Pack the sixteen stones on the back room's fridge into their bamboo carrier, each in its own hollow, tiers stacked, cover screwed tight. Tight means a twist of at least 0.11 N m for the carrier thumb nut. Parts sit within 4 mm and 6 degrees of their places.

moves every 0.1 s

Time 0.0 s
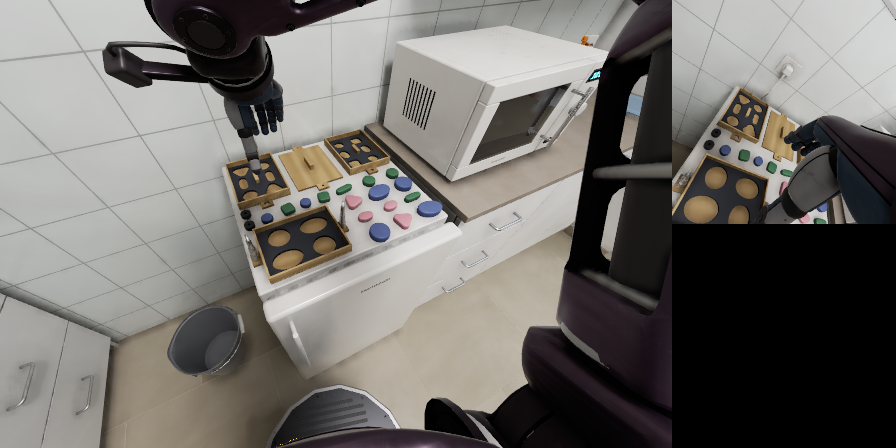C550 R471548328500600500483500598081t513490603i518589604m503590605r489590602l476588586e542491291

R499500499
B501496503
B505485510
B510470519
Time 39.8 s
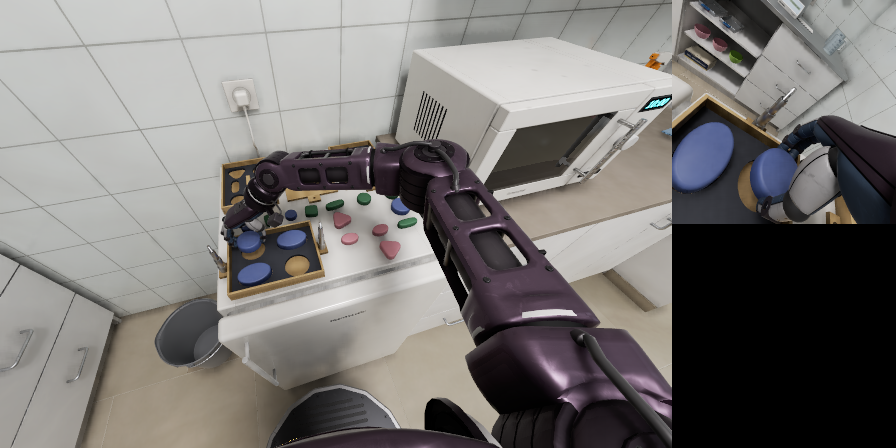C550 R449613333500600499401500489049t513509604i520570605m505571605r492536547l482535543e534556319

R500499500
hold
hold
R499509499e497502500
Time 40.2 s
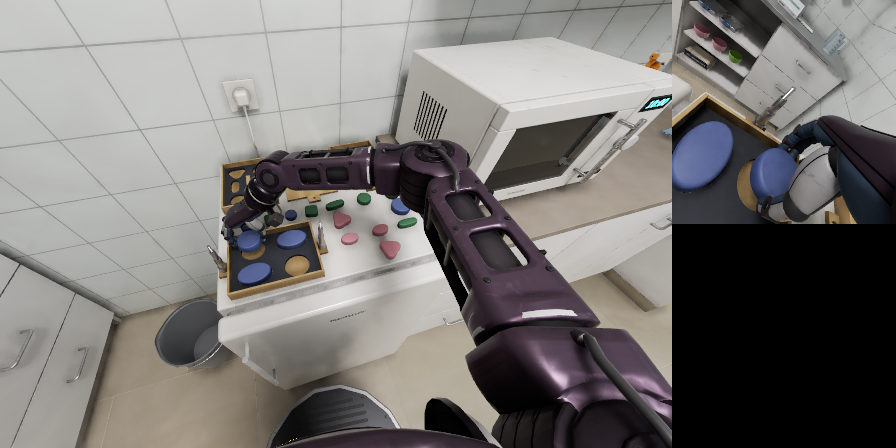C550 R449613333500600500401500489049t513509604i520570605m505571605r492536547l482535543e534556319

R499518499t500512499i499494500m500493499
R499520499t500504500i500498500m500498500
R499514499t500499500i500501500m500501500
R499508499t500497500i500503500m500503500
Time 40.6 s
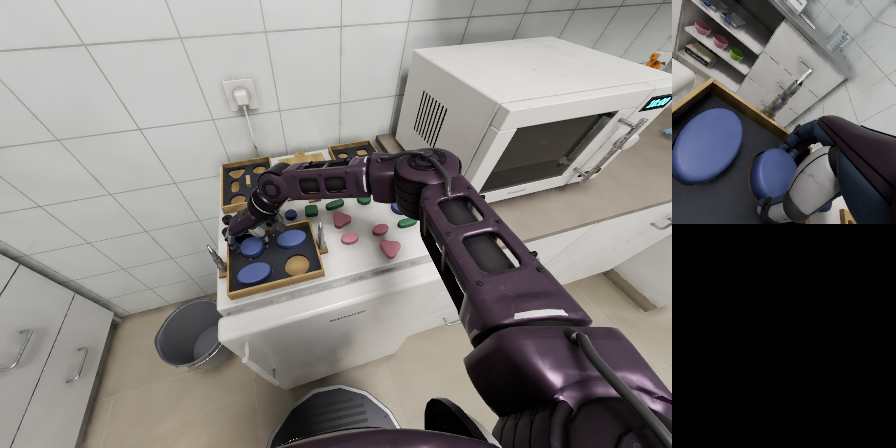C550 R449619333500600499401500489051t513508605i520571605m505571606r492536547l482535543e533559319

R499502499501500500500t500496500i500505500m500505500
hold
Ri500502500
Rm500502500
Rm500502500
Rm500502500
R500501499m500502500
hold
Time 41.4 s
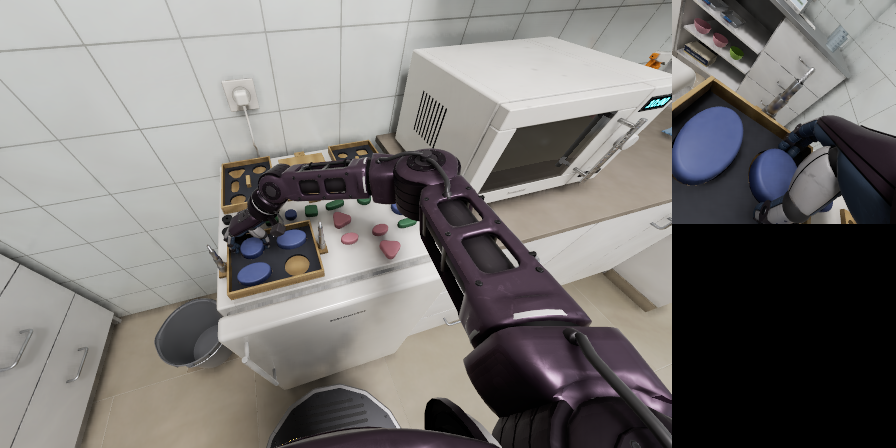C550 R449620334500600500401500489059t513504605i520575605m505576605r492536547l482535543e533559319

hold
R500489499
R500477499t500496500i500503500m500504500r500500501l500500501
R505463501m500502500r500499505l501498502
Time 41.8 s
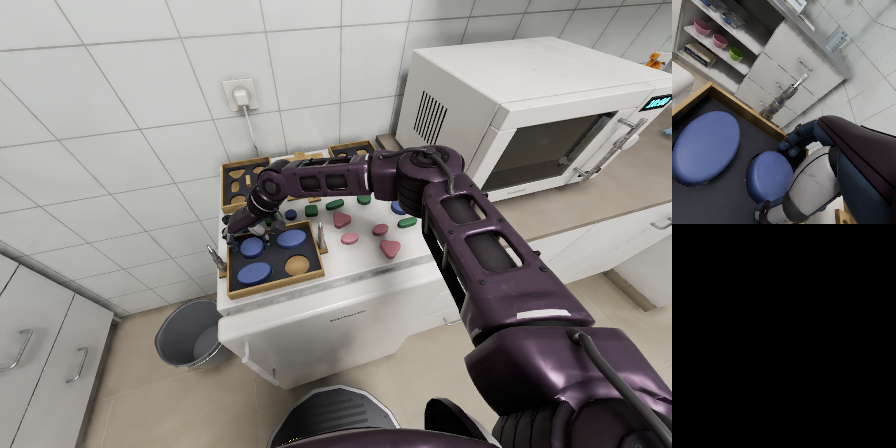C550 R449616333500600500401500489061t513503605i520576606m505578605r492536547l482535543e534557319

R513460503501502500500t500497500r500499504l500499504e516474502
R530469511502504500500m500499500l500499503e531477500
R545484516502506500500r500498503e542486498
R554495520503508500500r500498503l500500501e549494495
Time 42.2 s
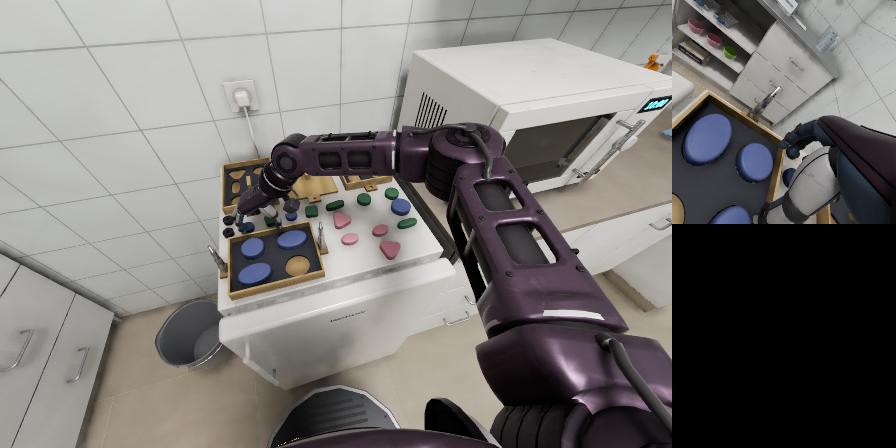C550 R460605338500600503400500494065t513500605i520578605m505579605r492534551l482533547e545549320

R556498520503510500500l500500501e548493492
R555500520504511500500r500500502l500500501
R554502519504511499500l500500501
R554502520505512499500r500501502l501500503
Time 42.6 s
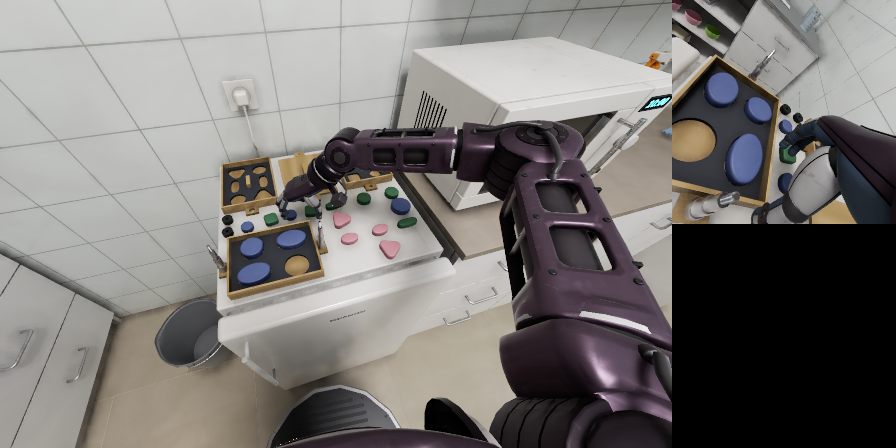C550 R483604346500600508400499509065t513500605i520578605m505579605r492533554l482533548e564547315

R554503520505512498500
R554503519505513498500e536497482
R555504519505513498500e532497482
R555504520505513498500
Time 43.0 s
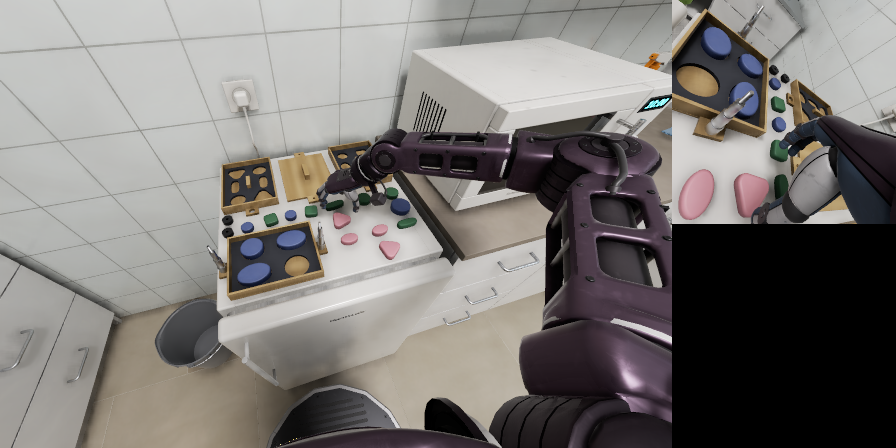C550 R505606355504599514403500526065t513500605i520578605m505579605r492534556l482533550e579547308

R555505520505512498500
R554505520505511498500
R553506520504510498500
R552506520503509498500e517504485
